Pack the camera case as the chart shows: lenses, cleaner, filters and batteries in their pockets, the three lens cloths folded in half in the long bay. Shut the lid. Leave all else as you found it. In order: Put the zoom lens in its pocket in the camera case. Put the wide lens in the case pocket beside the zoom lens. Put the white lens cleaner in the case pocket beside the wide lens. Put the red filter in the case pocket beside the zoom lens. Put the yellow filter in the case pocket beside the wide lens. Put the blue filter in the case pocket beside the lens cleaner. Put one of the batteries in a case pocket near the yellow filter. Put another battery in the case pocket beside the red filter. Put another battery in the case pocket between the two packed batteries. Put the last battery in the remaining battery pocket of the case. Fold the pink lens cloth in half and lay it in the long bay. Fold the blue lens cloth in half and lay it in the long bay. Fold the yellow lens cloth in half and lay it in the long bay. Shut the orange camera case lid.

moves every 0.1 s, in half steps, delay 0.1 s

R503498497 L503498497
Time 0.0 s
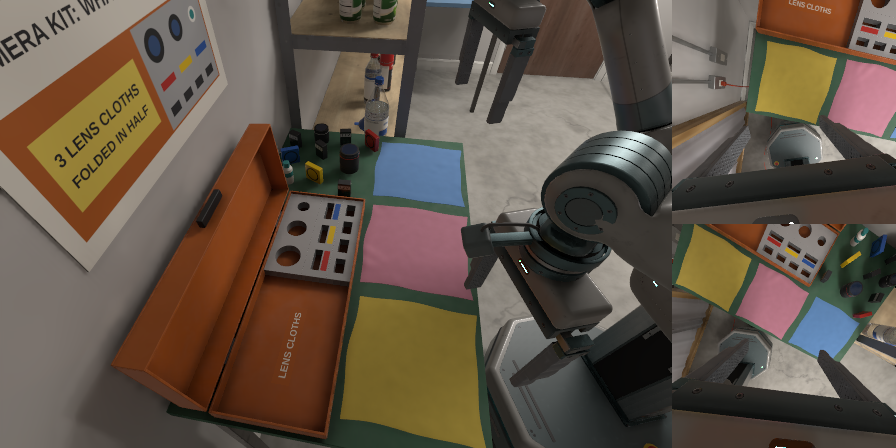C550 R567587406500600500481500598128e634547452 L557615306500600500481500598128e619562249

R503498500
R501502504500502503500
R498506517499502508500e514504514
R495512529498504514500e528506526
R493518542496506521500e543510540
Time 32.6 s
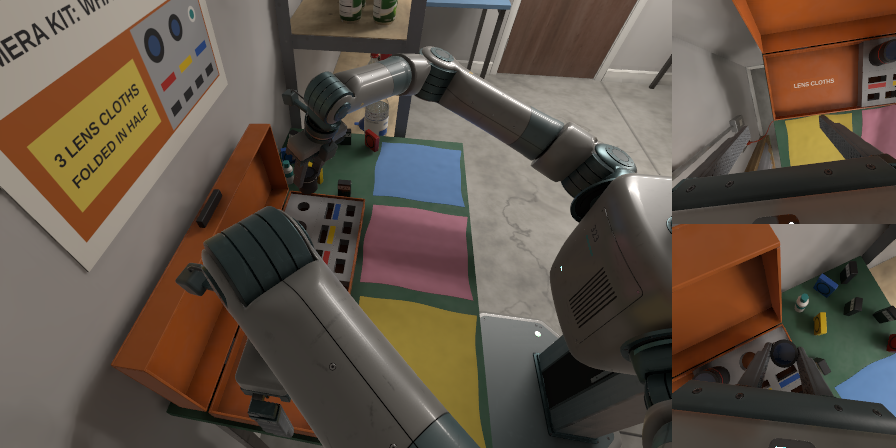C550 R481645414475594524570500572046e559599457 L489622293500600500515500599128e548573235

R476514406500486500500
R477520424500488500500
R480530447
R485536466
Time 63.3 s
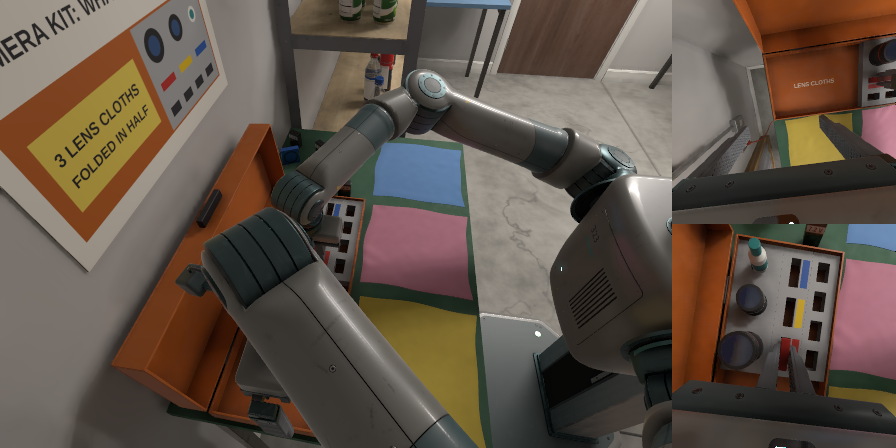C550 R489665372504597526599500484015e545593416 L489622293500600500515500599128e548574235

hold
hold
hold
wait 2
R501498502
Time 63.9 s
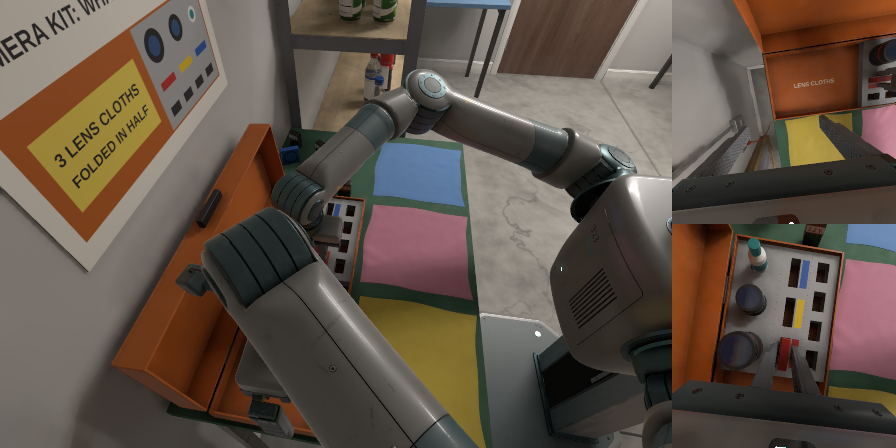C550 R489665372504597526599500484024e545593416 L489622293500600500515500599128e548574235

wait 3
R503492500
R503484500
R503468500
R503454500
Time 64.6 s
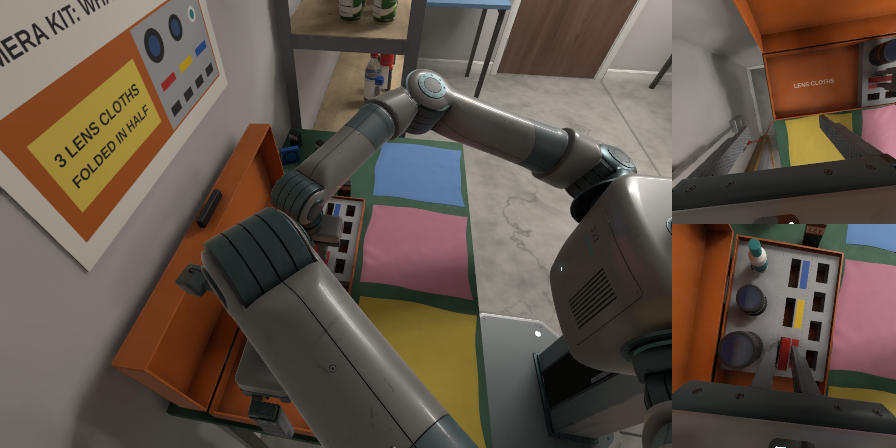C550 R489664372504597526599500484024e545593416 L489622293500600500515500599128e548574235

R503440500
R503434503500498500510
R504436515500492500500
R506442533500484500500
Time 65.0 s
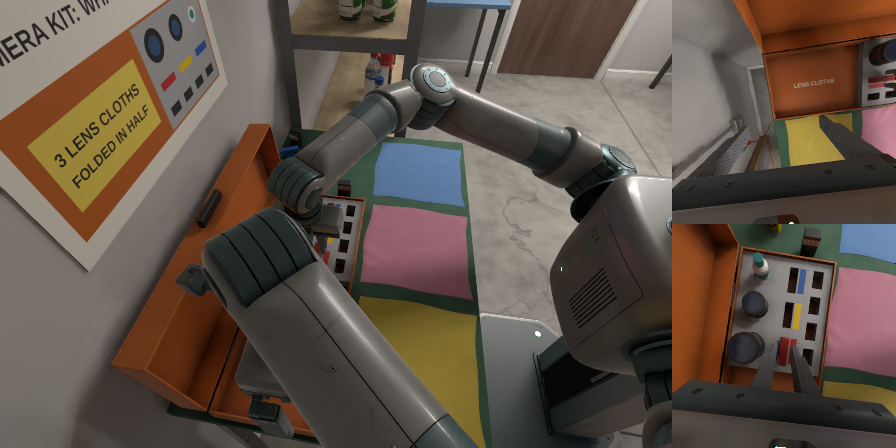C550 R489656371504597526599500484034e546589415 L489622293500600500515500599128e548574235

R509456559500476500500
R510468582500466500500
R511476596500460500500
R513484605500456500500
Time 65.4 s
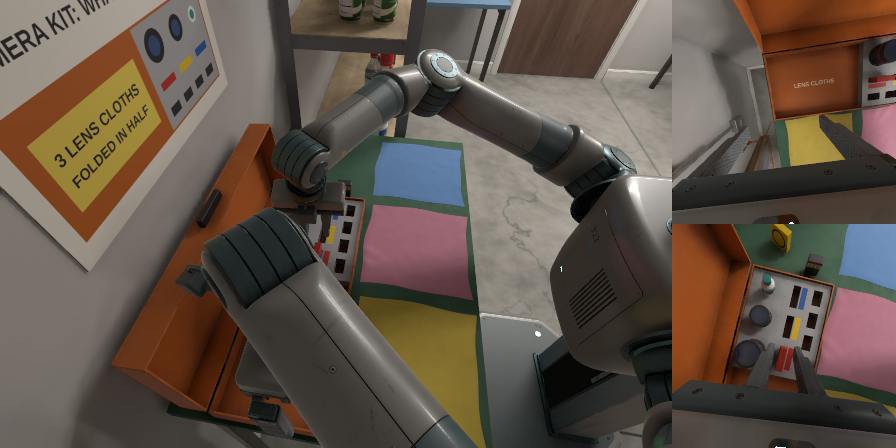C550 R490648379501597526600500495034e549585422 L489622293500600500515500599128e548573235

R514486610500454500500e539494602
R513488612500452500500
R512488614500452500500
R506492613500452500500
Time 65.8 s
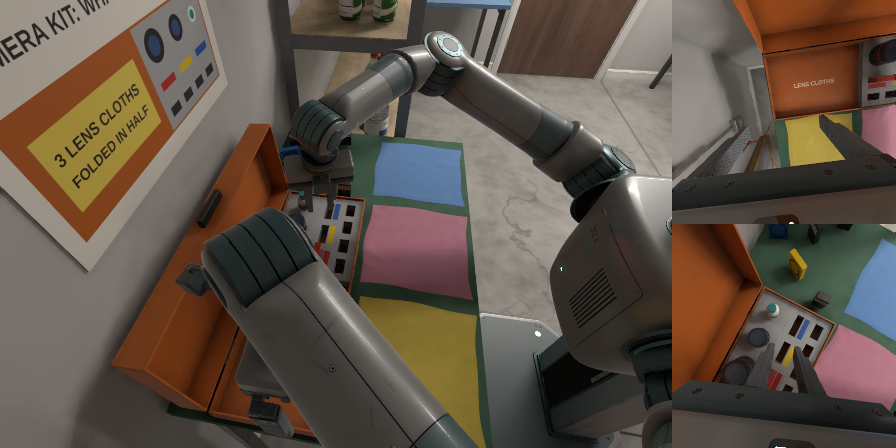C550 R491646396494597525598500520034e556584439 L489622293500600500515500599128e548574235

R500496615502452499500
R493500616502452499500
R486504617502452499500
R482508617500452500500
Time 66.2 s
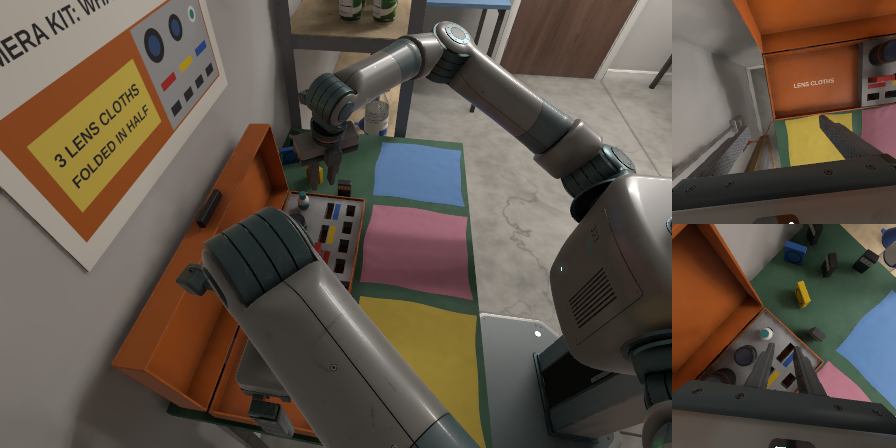C550 R491645414488597523589500546034e563586455 L489622293500600500515500599128e548574235

R479510617500452500500e539528568
R476512614500454500500
R479516604501458502500
R480522590501464502500
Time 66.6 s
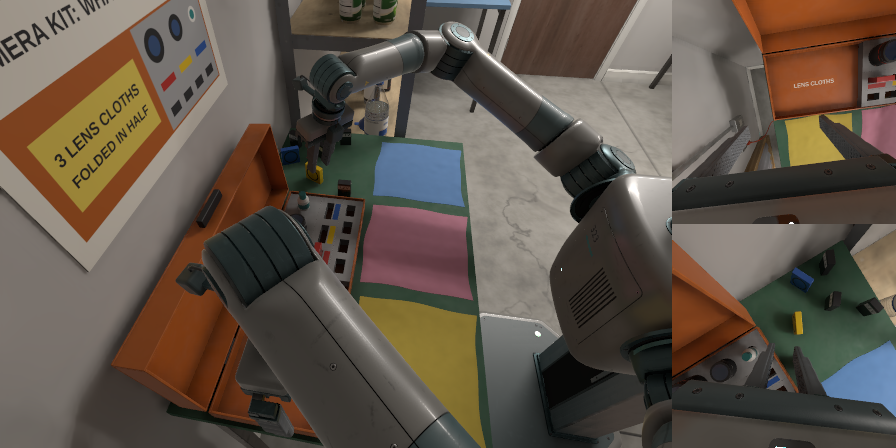C550 R488647432483597519574500567034e570590467 L489622293500600500515500599128e548574235

R484530567501474502500
R488536546500482500500
R492542525
R494546515
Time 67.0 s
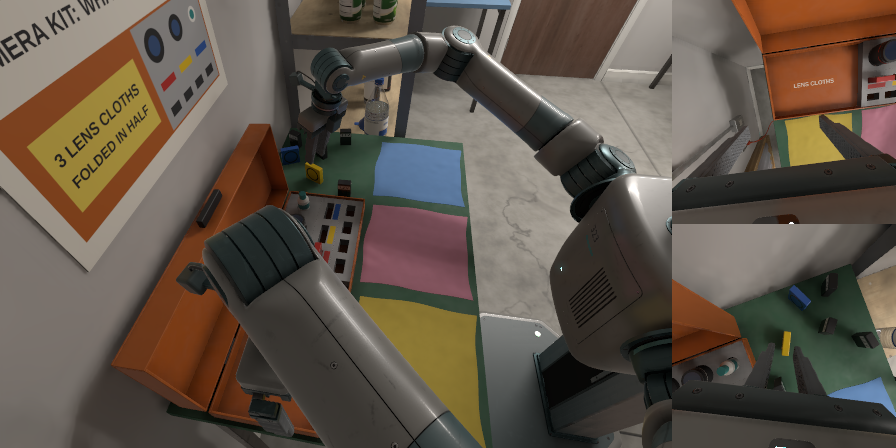C550 R485651445479597516561500579034e574595473 L489622293500600500515500599128e548574235

R495548507
R495548504
R497546503
R497540503
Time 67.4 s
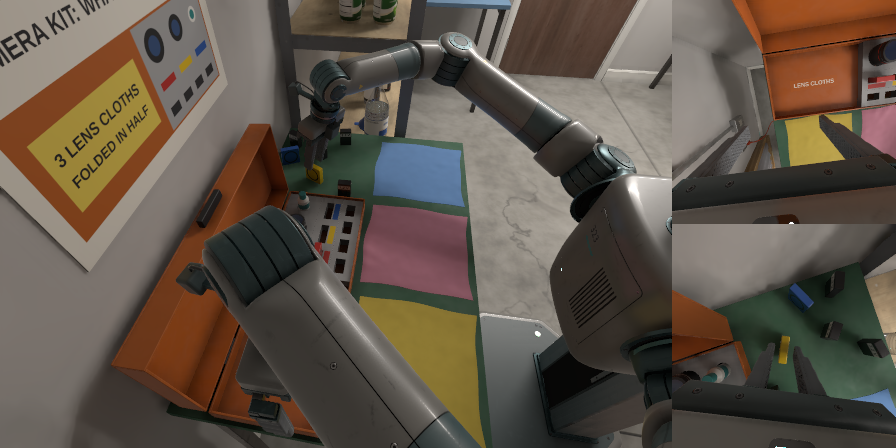C550 R483659447479597515560500580034e573599475 L489622293500600500515500599128e548574235

R497530503
R500520503
R501512502
hold
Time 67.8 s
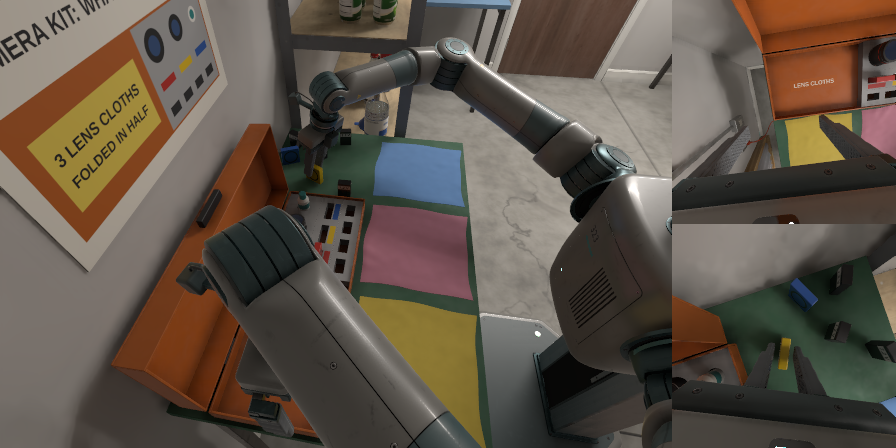C550 R483665447479597515560500580034e573602475 L489622293500600500515500599128e548574235

hold
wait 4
R500496497
hold
hold
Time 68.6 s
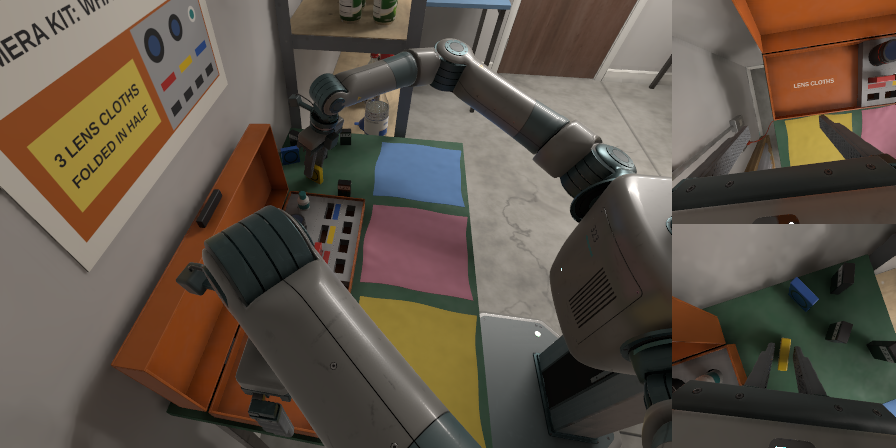C550 R483666447479597515560500580034e573603476 L489622293500600500515500599128e548574235

hold
hold
R503498500501500502497
hold
R503498500500500500497
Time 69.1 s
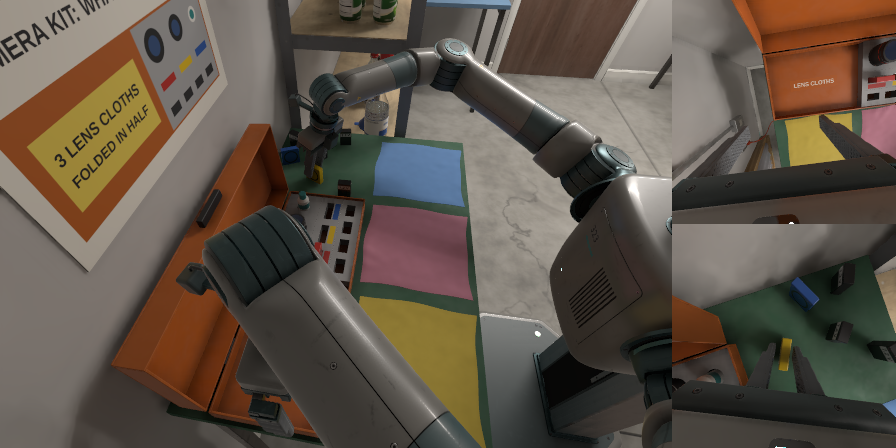C550 R483666447479597515560500580031e573603475 L489622293500600500515500599128e548574235

hold
R502498499500500500497
hold
R502498499500500500497
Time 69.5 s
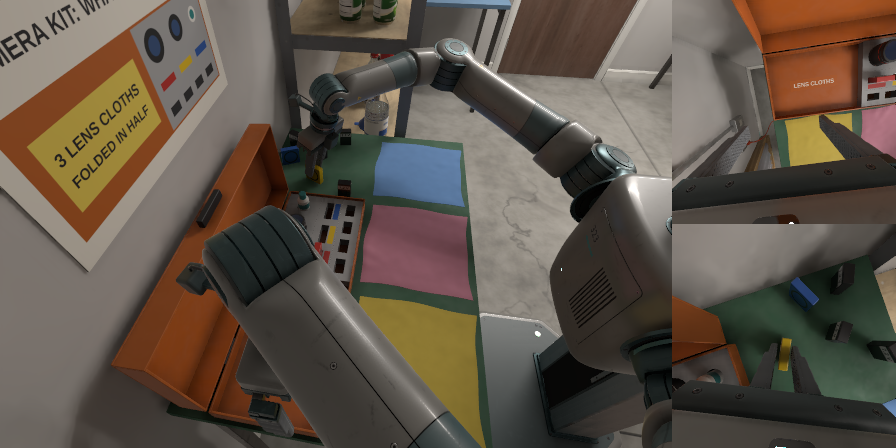C550 R483666447479597515560500580025e573603476 L489622293500600500515500599128e548574235

hold
R503498500500500500497
hold
R502498499500500500497
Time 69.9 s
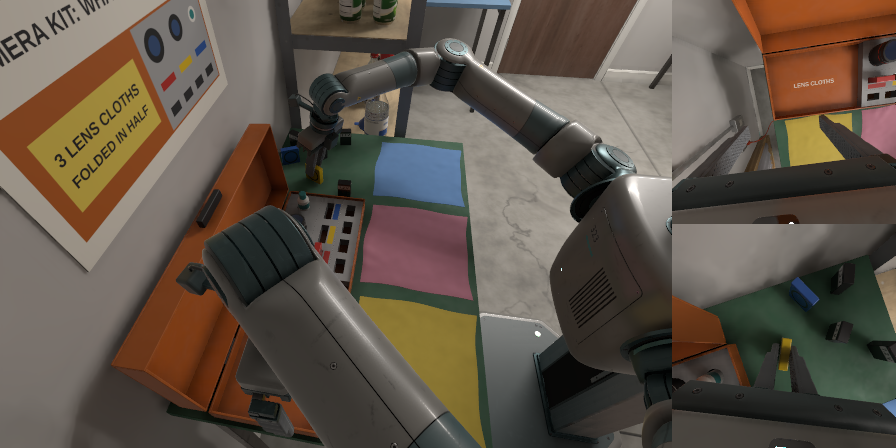C550 R483666447479597515560500580019e573603475 L489622293500600500515500599128e548574235

hold
R502498499500500500497
hold
hold
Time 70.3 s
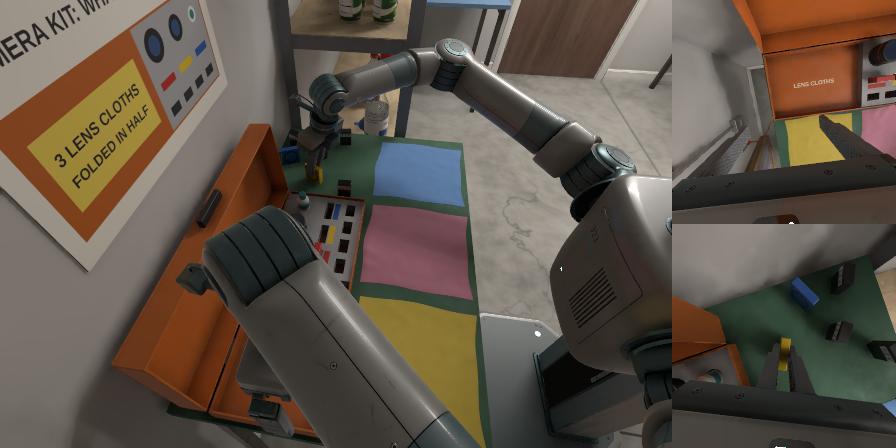C550 R483666447479597516560500580015e573603475 L489622293500600500515500599128e548574235

hold
R503492500
R504484499
R507470499
R509458498
R513446497
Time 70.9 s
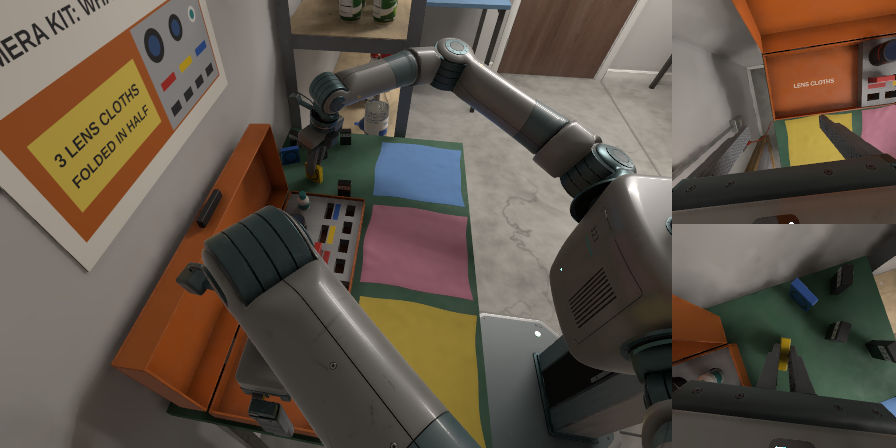C550 R483664447479597515560500580015e573602475 L489622293500600500515500599128e548574235

R516438497e504468492
R516432495500502500500
R519434492500506500500
R520442487500512500500
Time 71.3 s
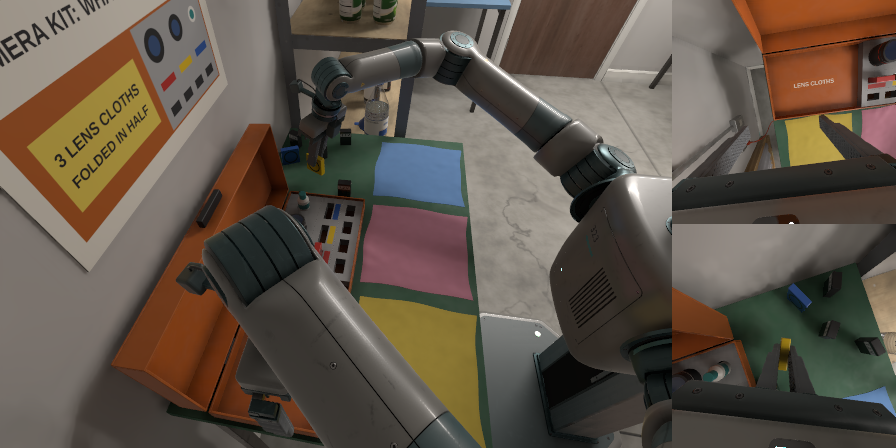C550 R485655446479597515560500580015e575597475 L489622293500600500515500599128e548574235

R522454477500520500500
R525468467500528500500
R527478460500536500500
R529486456502542499500
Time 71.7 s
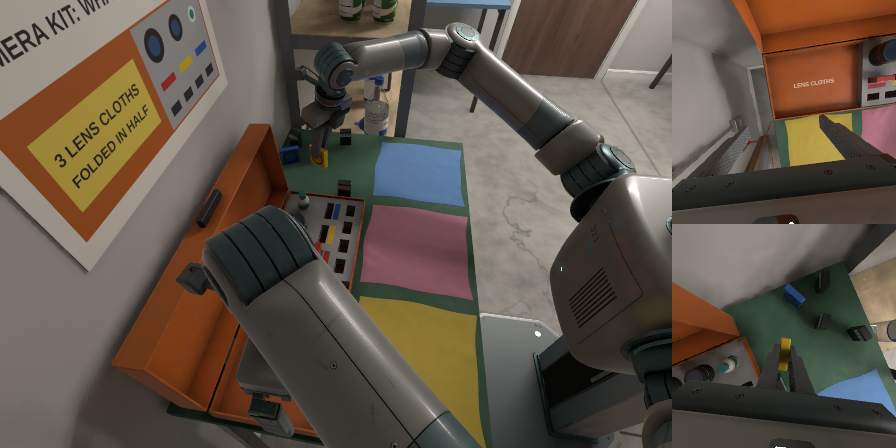C550 R488647443480597517567500574015e575593473 L489622293500600500515500599128e548574235

R529488453500544500500
R530490451500546500500
R530490451500546500500
R527492445500546500500
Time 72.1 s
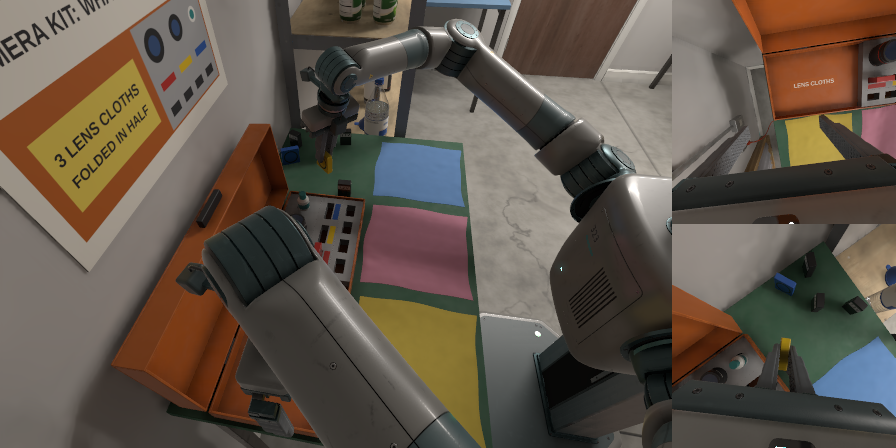C550 R492646436485597522583500556015e573590469 L489622293500600500515500599128e548574235

R522494438500544500500e472478453
R515494426500544500500
R508494414500544500500
R499494400500544500500
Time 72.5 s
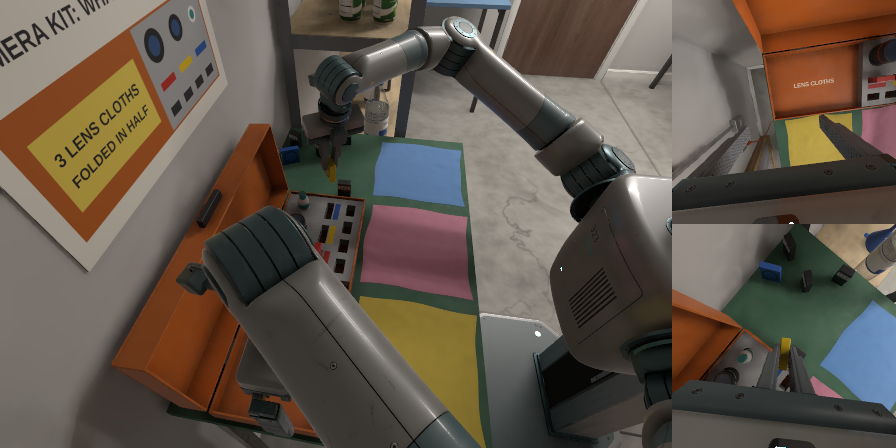C550 R496645427491596525594500534015e569586463 L489622293500600500515500599128e548574235

R493496393500544500500
R488498386500542500500
R488500386498542501500
R488502392498540501500
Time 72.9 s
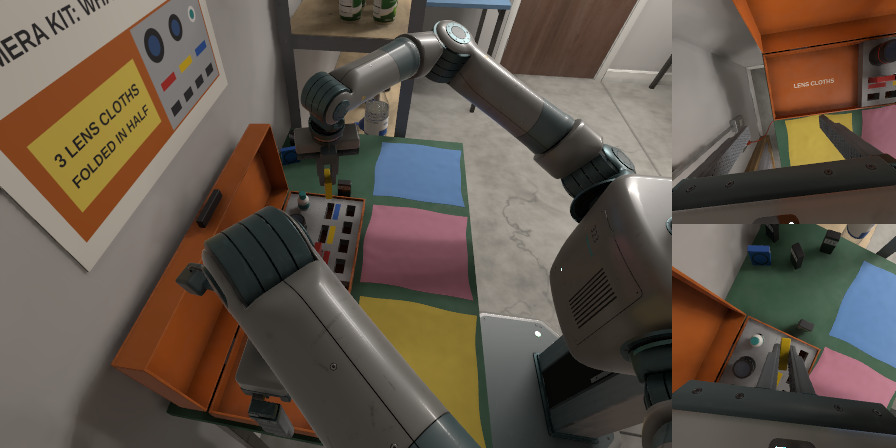C550 R495644410497596526599500510015e561584449 L489622293500600500515500599128e548574235

R489506404498536501500
R493514424500528500500
R495524445500520500500
R498532468
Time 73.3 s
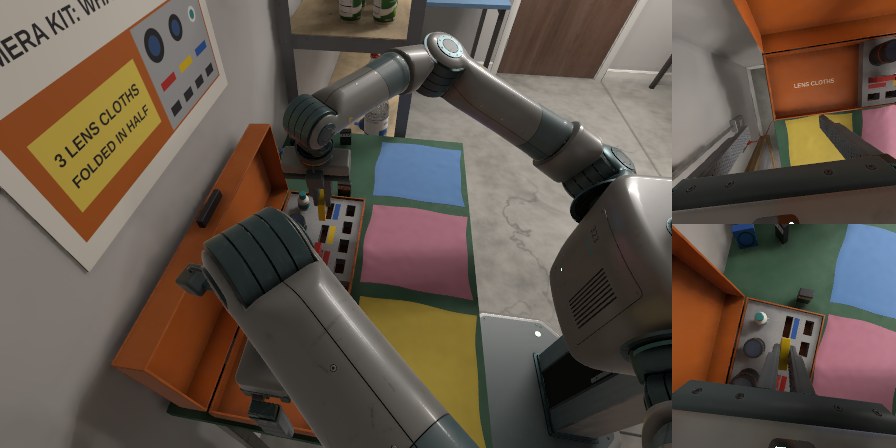C550 R493645394503597526599500490015e554584434 L489622293500600500515500599128e548574235

R500538484498506501500e487516487
R502538496
R503534500
R503526500
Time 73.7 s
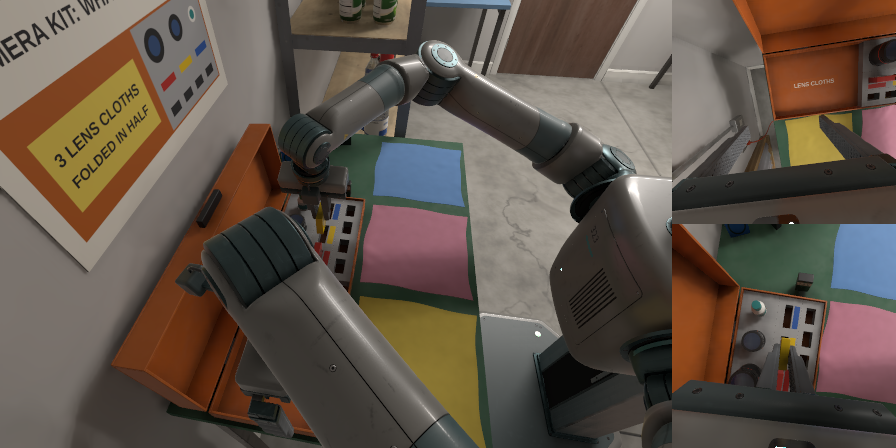C550 R492651390504597526599500484015e552586431 L489622293500600500515500599128e548574235

R501518502
hold
hold
hold
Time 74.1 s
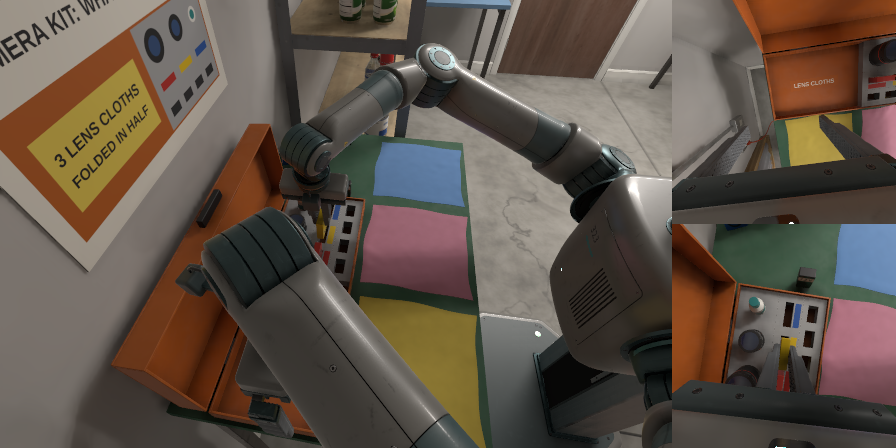C550 R492655390504597526599500484015e551588432 L489622293500600500515500599128e548574235

hold
hold
hold
R503498503
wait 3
R504500502
R504502502
R505504503
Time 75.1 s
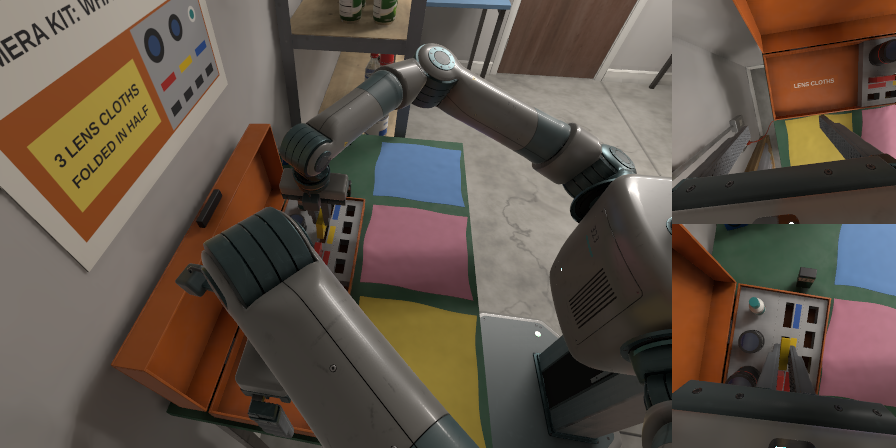C550 R492655390504597525599500484015e551588432 L489622293500600500515500599128e548574235

R504508505
R504512505
R504514505
R504514502
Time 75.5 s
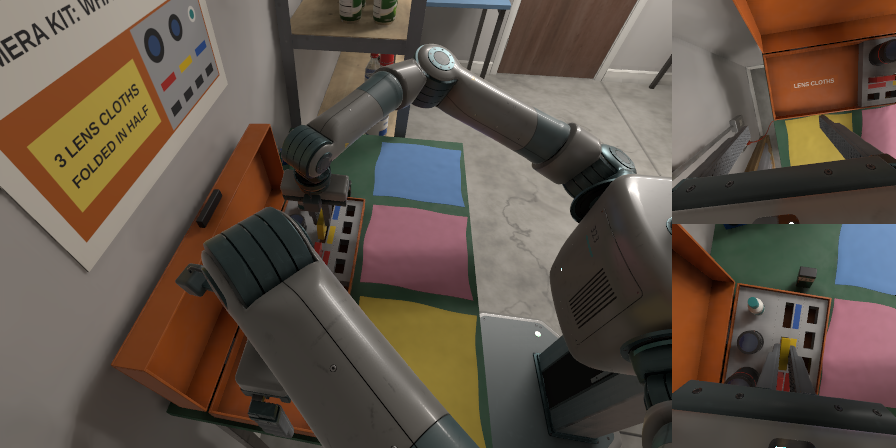C550 R492656391504597525599500484015e551589433 L489622293500600500515500599128e548574235

R504514502
R503514500
R501514502
R501512502
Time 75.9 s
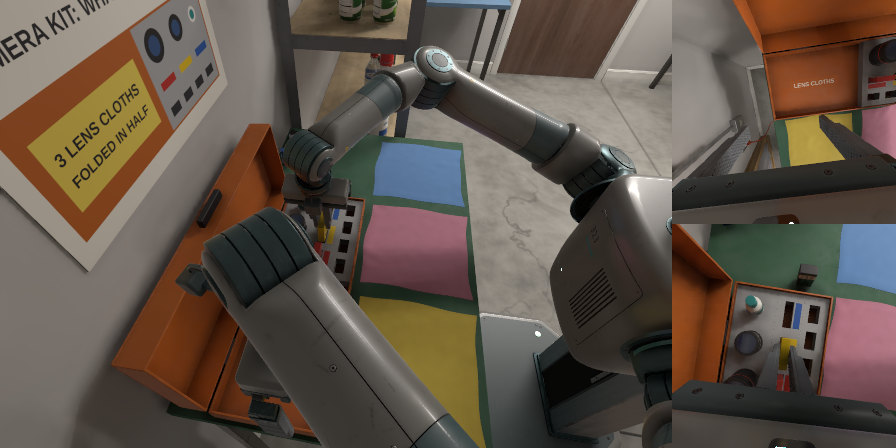C550 R493659391504597526599500484015e551590434 L489622293500600500515500599128e548574235

R501512502
R503512500
R503514500
R504514502
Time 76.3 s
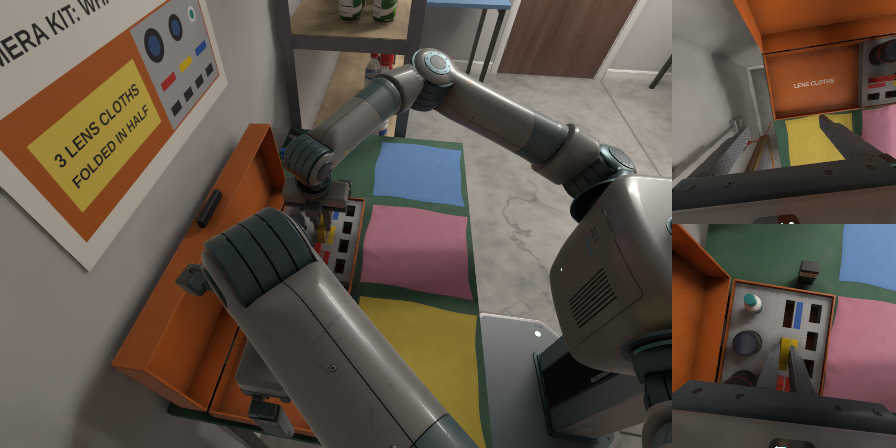C550 R492661391504597525599500484015e550591434 L489622293500600500515500599128e548574235

R503514503
R503514503
R501514502
R503512500
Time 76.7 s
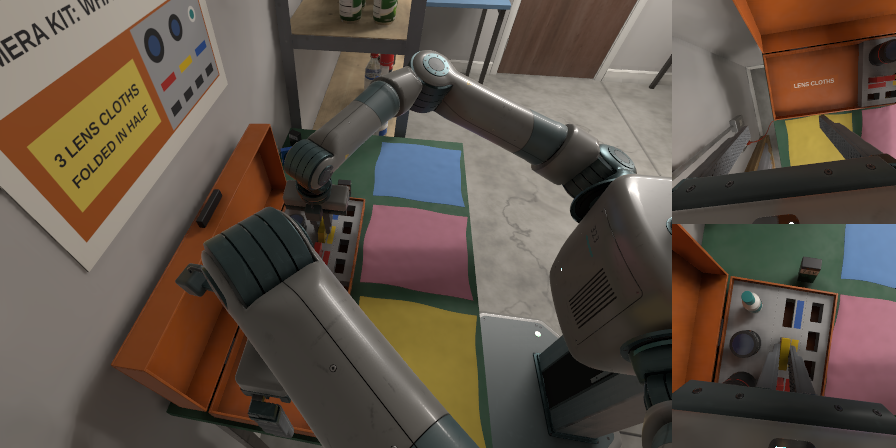C550 R492664391504597525599500484015e550592434 L489622293500600500515500599128e548574235

R503498500
hold
hold
hold
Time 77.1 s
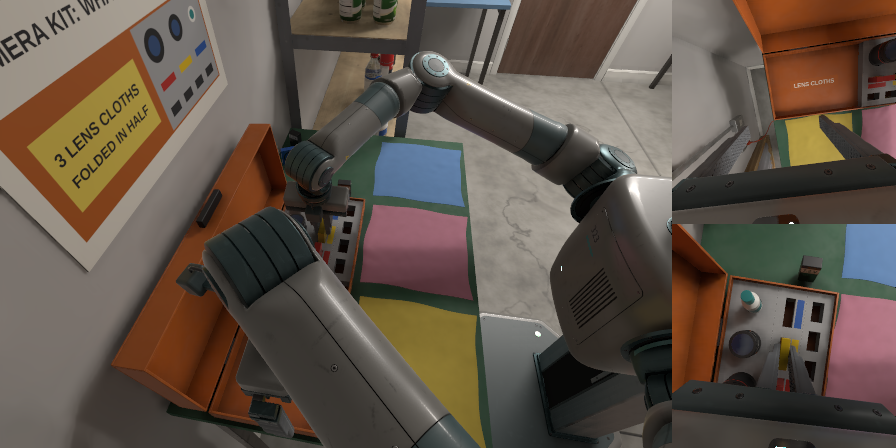C550 R492664391504597526599500484015e550593434 L489622293500600500515500599128e548574235

hold
hold
R501498502500500500509
hold
hold
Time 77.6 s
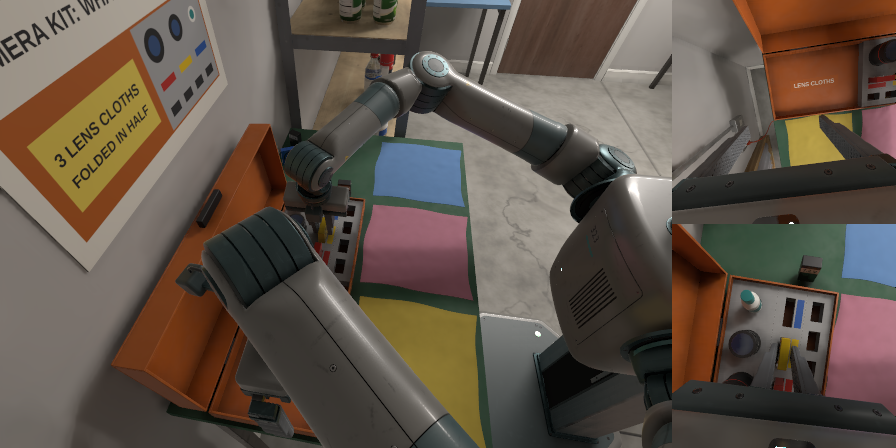C550 R492664391504597526599500484024e550593434 L489622293500600500515500599128e548574235

hold
R503492500
R503484500
R503468500
R502454499
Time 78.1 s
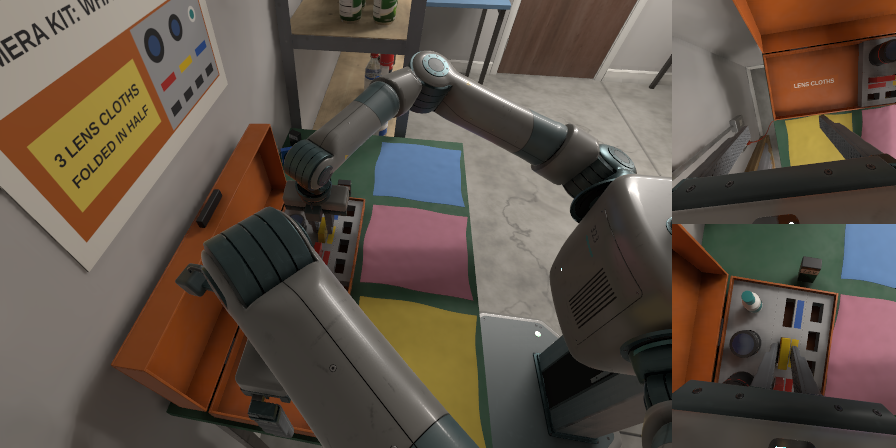C550 R492663391504597526599500484024e550592434 L489622293500600500515500599128e548574235

R502442499
R503434500501498502518
R502436509501492502500
R501444520503486503500
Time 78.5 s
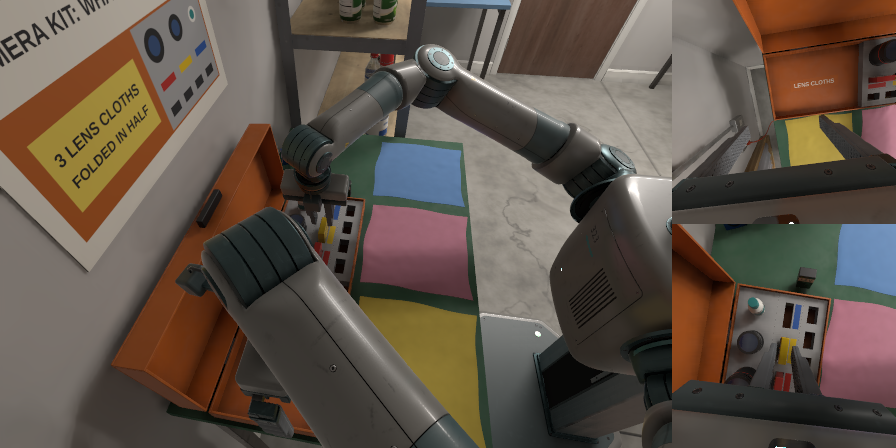C550 R492654391504597526599500485041e551589433 L489622293500600500515500599128e548574235

R499458537505476503500
R499470550507468505500
R498482561507460505500
R497486567508456507500
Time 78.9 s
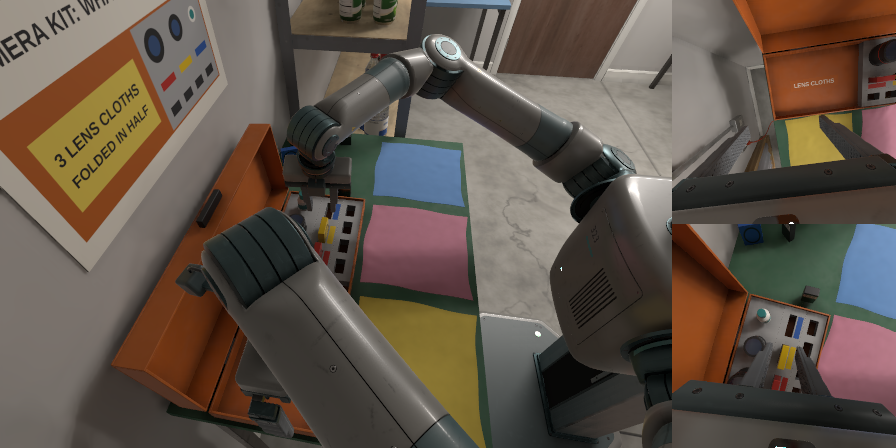C550 R492648396498596528600503498042e554585436 L489622293500600500515500599128e548574235

R497490569508454507500
R497490569506454508500
R495492568506454508500
R495492568508454507500e538502567
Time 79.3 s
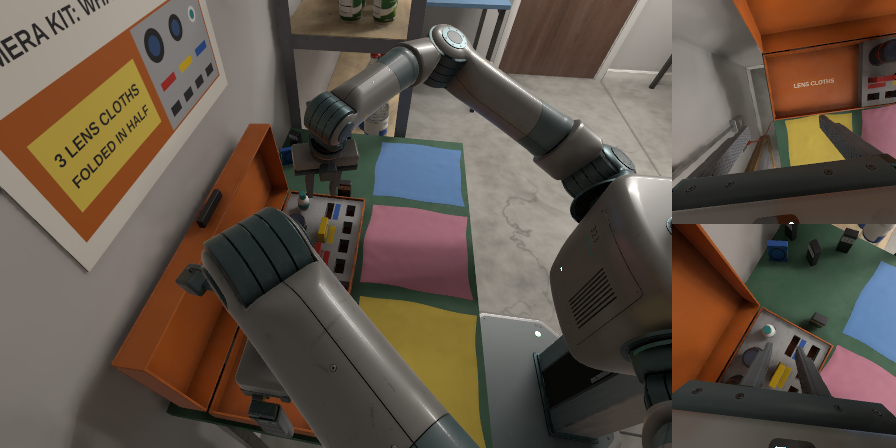C550 R491646407487594530597506523042e559584446 L489622293500600500515500599128e548574235

R497492567508452507500e540504566
R497490567508452507500e543504566
R497490567508454507500
R497492567508454507500
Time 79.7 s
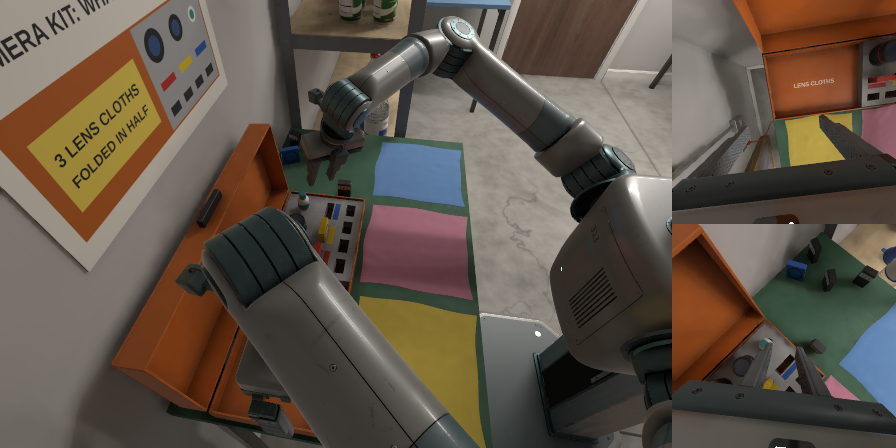C550 R490645417475593529587508548042e566584457 L489622293500600500515500599128e548574235

R495492568508454507500
R493494567508454507500
R487494567506454508500
R481498569506454508500
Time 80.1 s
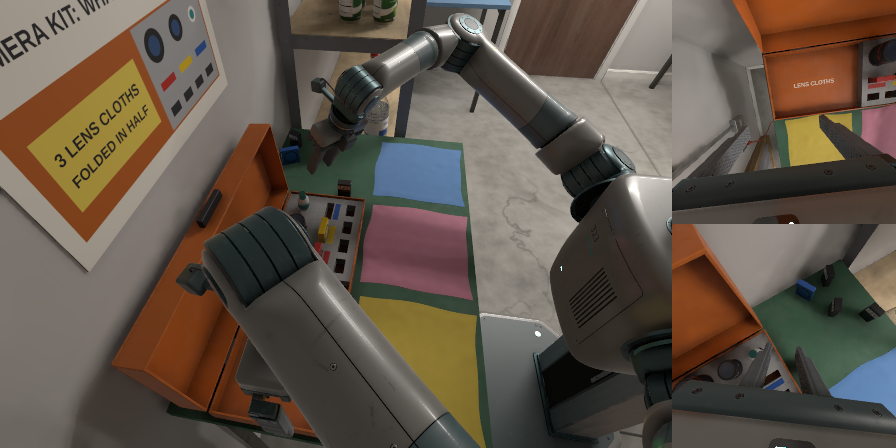C550 R489644428465590525572508569042e573587468 L489622293500600500515500599128e548574235

R474500570509452508500
R467504570509452508500
R462504571509452508500
R460506571508454507500
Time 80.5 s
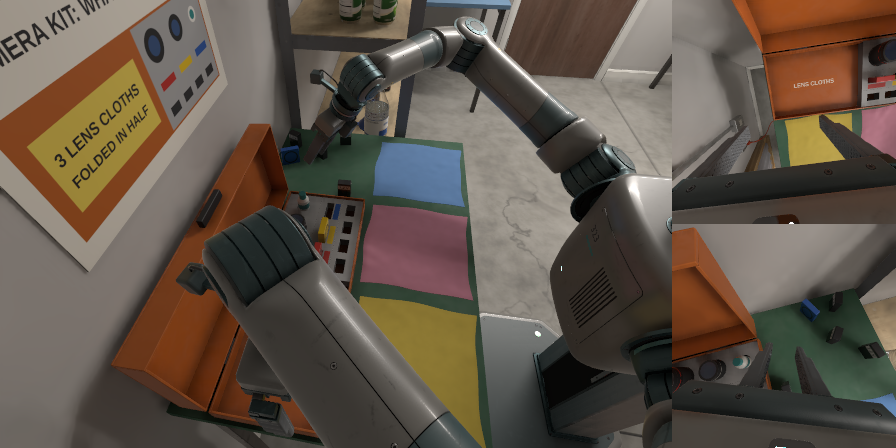C550 R484645439456588518551508586042e581592478 L489622293500600500515500599128e548574235

R461506573508454507500
R461506573508454509500
R461506573508454509500
R461506570508452509500
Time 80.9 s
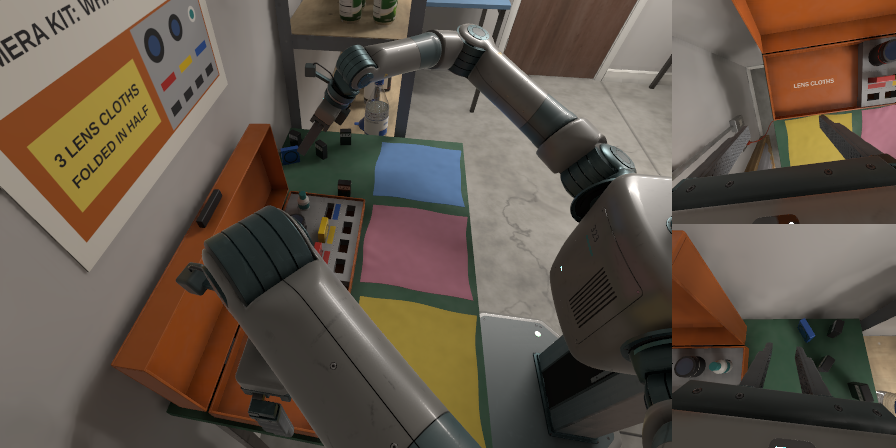C550 R477646450449586509527506596042e586598484 L489622293500600500515500599128e548574235

R463506568509454508500e515530519
R463508566509456508500
R467512558506460508500
R469518548505468506500
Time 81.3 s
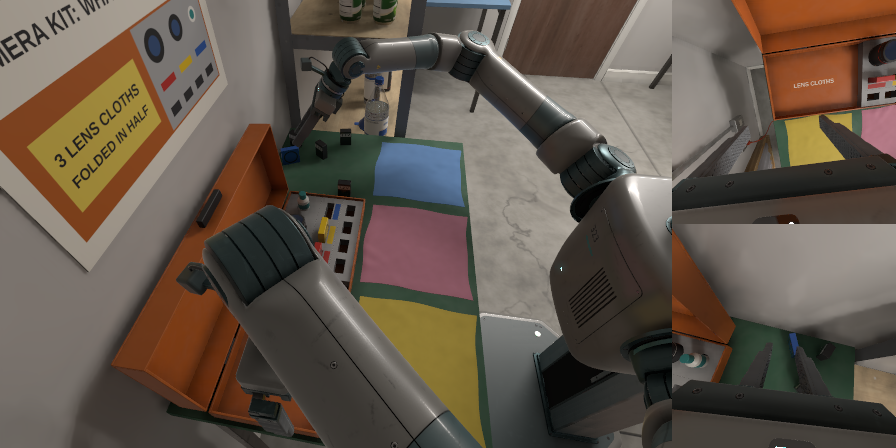C550 R471648461444583499501502600042e589603488 L489622293500600500515500599128e548574235

R475528533504478505500
R478534518503486503500
R482542507
R483544501
